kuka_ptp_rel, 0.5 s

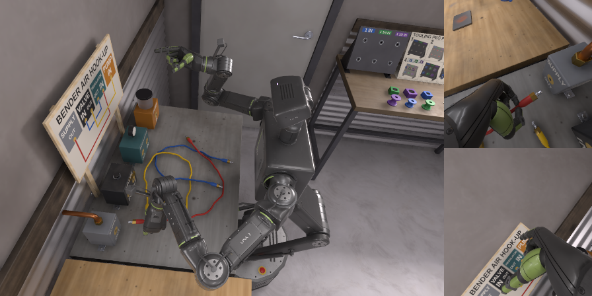R joints 74 27 -18 127 22 -94 118, 491 -165 1352, 74 67 5, 66 -74 11, 72, tips 15 -12 123, 15 105 124, 6 44 74, -10 40 66, -22 39 60. L joints 84 53 -77 110 67 -105 154, 499 266 943, 33 -33 -88, 5 -93 36, 0, tips 18 -36 106, 19 -54 109, 6 -46 62, -10 -43 55, -22 -42 50. Torso joints 364. Base. Camera 276 686 1911, -2 -64 -76, -99 -7 9

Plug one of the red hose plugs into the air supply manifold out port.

R: PTP_REL {A1 0.05, A2 -0.01, A3 -0.02, A4 -0.01, A5 0.01, A6 -0.03, A7 0.00}
R: GRIP(71.3)
L: PTP_REL {A1 -2.99, A2 1.75, A3 -0.40, A4 -5.23, A5 -2.62, A6 4.31, A7 -2.64}
L: GRIP(0.3)
